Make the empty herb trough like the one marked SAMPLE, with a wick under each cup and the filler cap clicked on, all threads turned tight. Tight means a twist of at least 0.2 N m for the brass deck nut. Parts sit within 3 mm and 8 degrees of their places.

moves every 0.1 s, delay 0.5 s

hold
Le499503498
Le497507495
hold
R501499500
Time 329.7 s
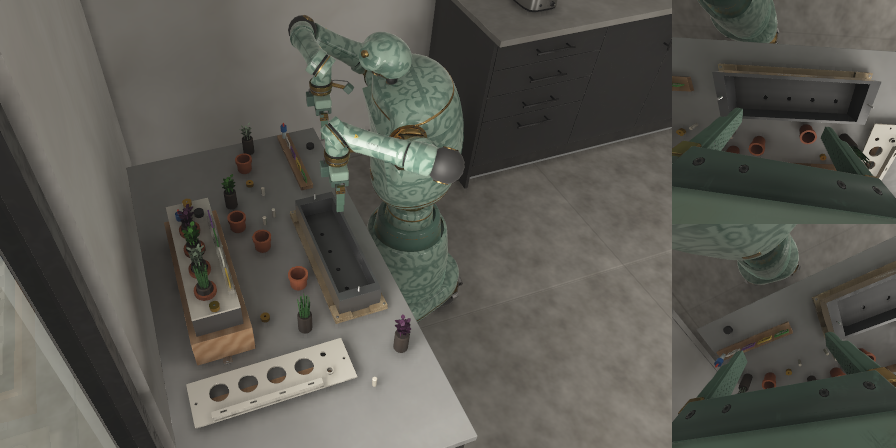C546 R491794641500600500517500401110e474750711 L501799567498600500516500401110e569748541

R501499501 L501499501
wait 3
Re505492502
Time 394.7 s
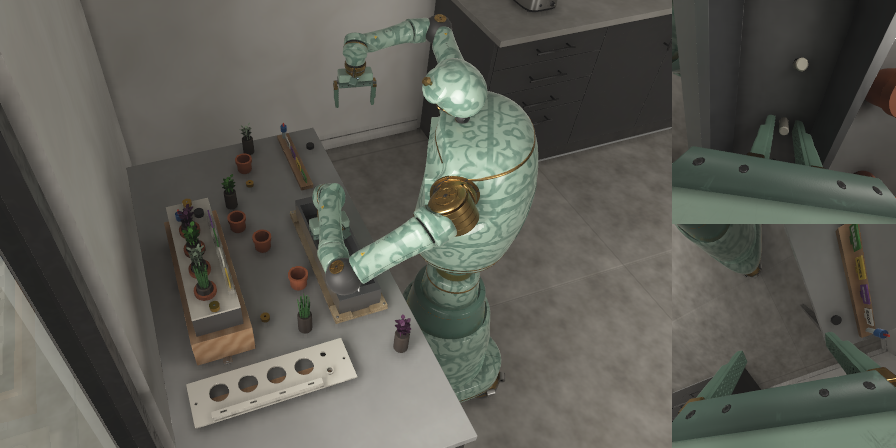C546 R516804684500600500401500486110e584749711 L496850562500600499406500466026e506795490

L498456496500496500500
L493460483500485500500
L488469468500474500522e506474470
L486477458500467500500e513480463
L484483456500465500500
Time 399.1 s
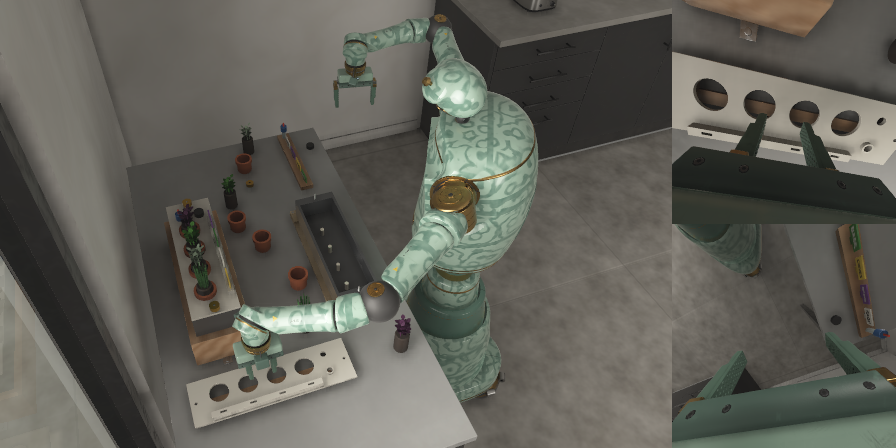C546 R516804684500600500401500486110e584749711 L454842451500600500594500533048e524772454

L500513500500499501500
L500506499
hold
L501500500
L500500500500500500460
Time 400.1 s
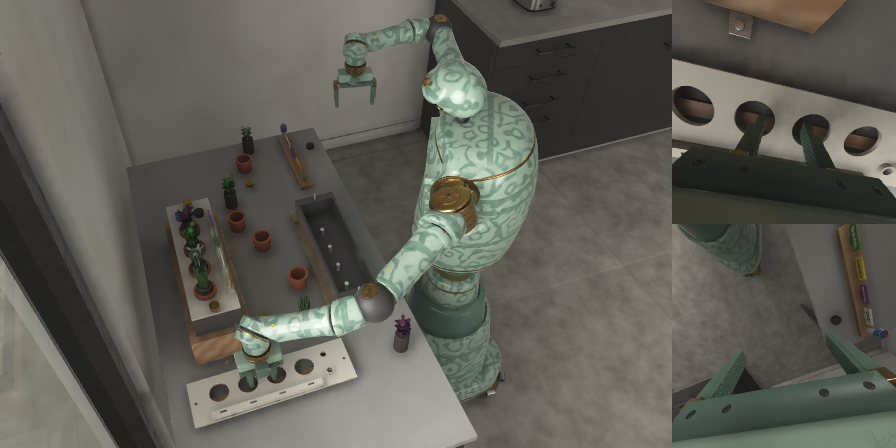C546 R516804684500600500401500486110e584749711 L453853452500600500594500534048e522776457

Le498496500
Le498491500
Le496489501
Le495488502
L501500499e495489502
Le495491502
Le495490503
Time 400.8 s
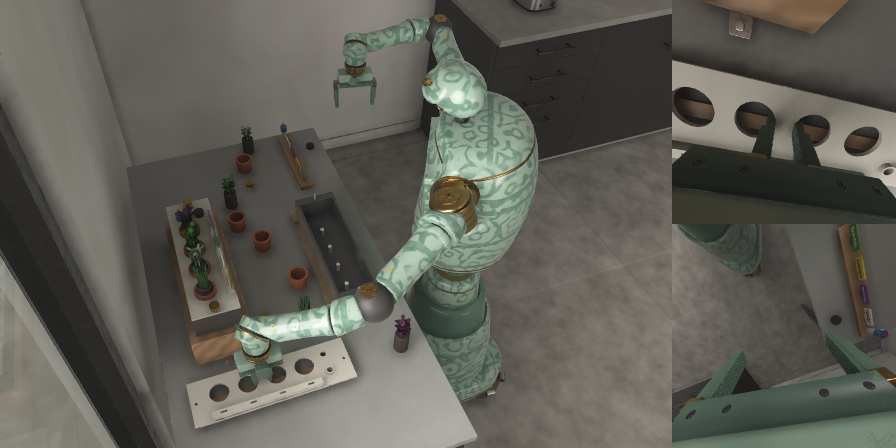C546 R516804684500600500401500486110e584749711 L453853452500600500594500534024e522776457

Le494489504
hold
hold
hold
L501487500
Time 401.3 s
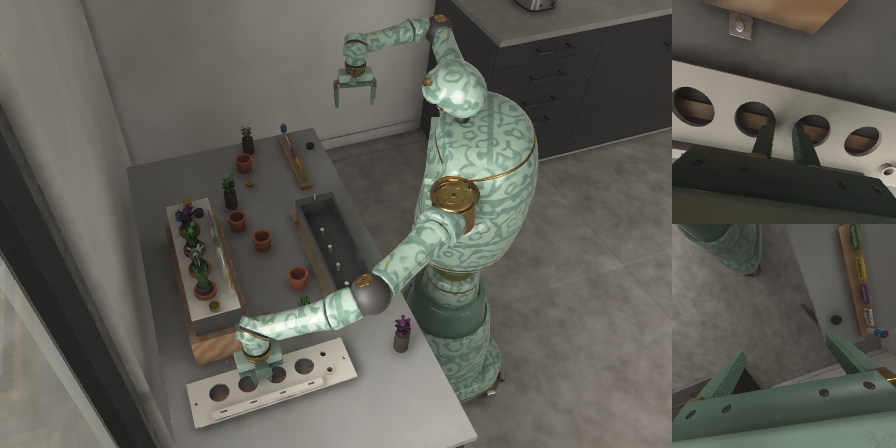C546 R517804684500600500401500486110e584749711 L453853452500600500594500534024e520770458

L501473500
L500458500
L500448500
L499442501
L500443501
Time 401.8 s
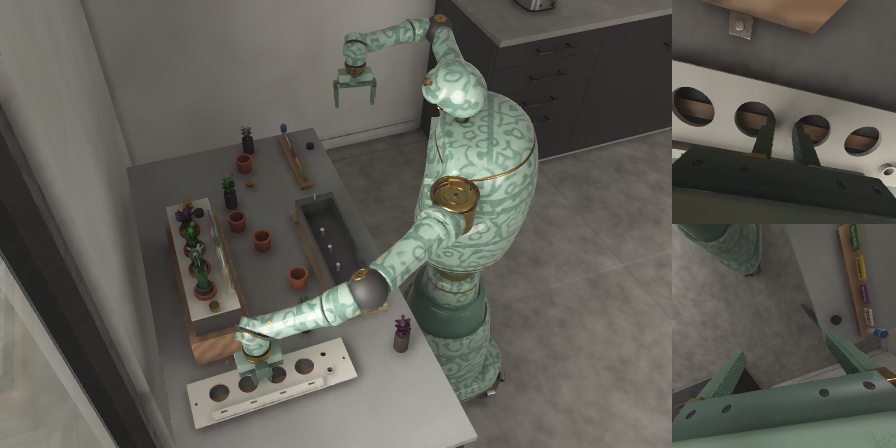C546 R516804684500600500401500486110e584749711 L453853452500600500594500534024e518767459

L500443500
L500442500
L500442502500502500500
L501444505500506500500
L504450512500514500500
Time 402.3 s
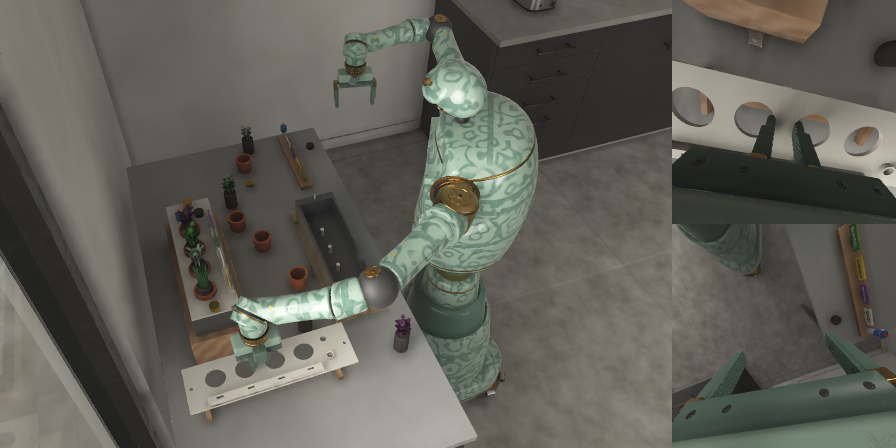C546 R516804684500600500401500486110e584749711 L453831452500600500594500534024e523759454

L508456519500522500500
L510465523500527500500e507487499
L511475523500528500500
L511482523500529499500
L511485523500529499500
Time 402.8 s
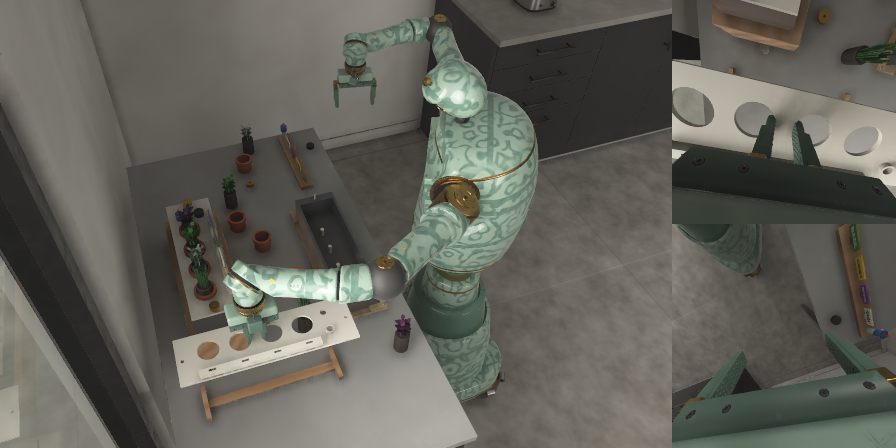C546 R516804684500600500401500486110e584749711 L453802453500600500595500530024e526749453

L511488523501528500500
L511489523501528500500
L512491523500529499500
L512493524500528499500
L511495523500528500500e501497500
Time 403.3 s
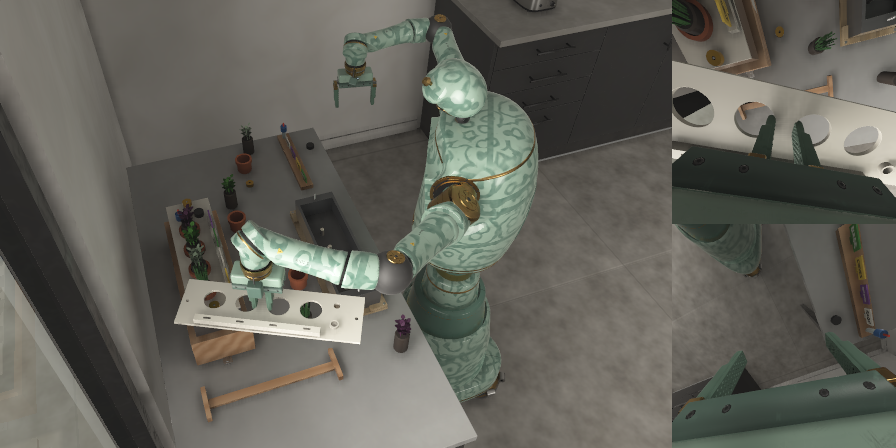C546 R516804684500600500401500486110e584749711 L458786463500600500598500483024e529744452

L511495522500528500500e502496500
L512496523500528500500
L512497523500527499500
L512498522500527499500
L512499522500528500500
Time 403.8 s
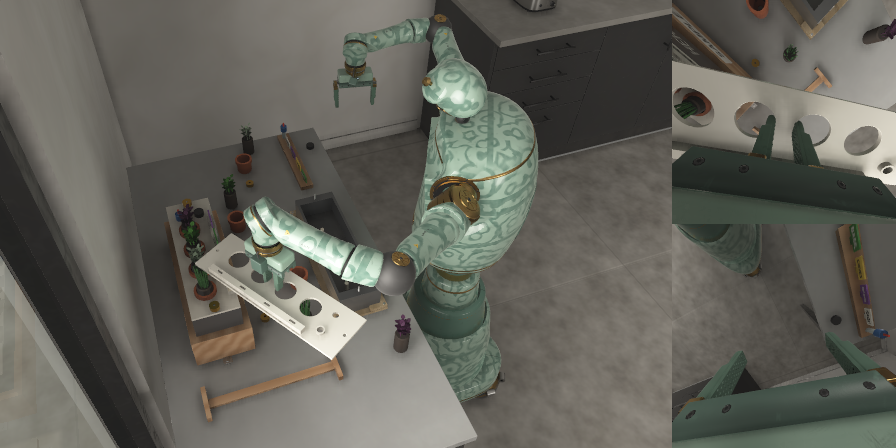C546 R516804684500600500401500486110e584749711 L464781476500600500575500434024e530744451

L513500521501528500500
L513500521501528500500
L512501522500527500500
L512501522500527500500
L512502522500527500500
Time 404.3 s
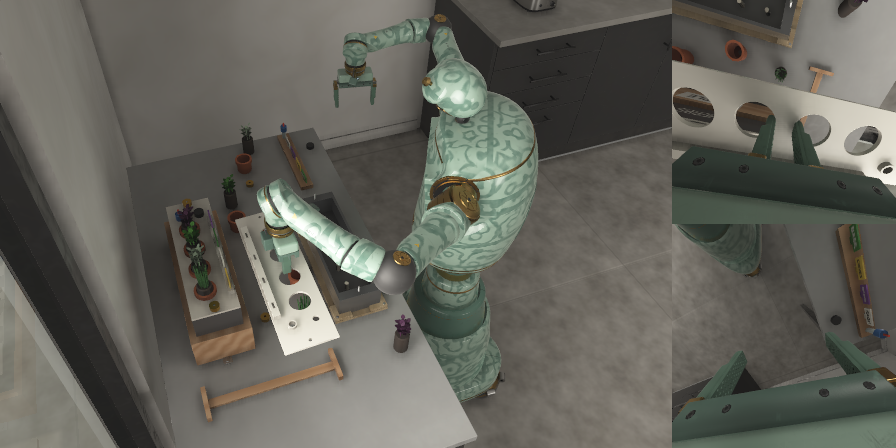C546 R516804684500600500401500486110e584749711 L470780488500600500530500405024e530743452

L513503522500528500500
L513503522500528500500
L513503521500528500500
L513505521500528500500
L513505521501527500500
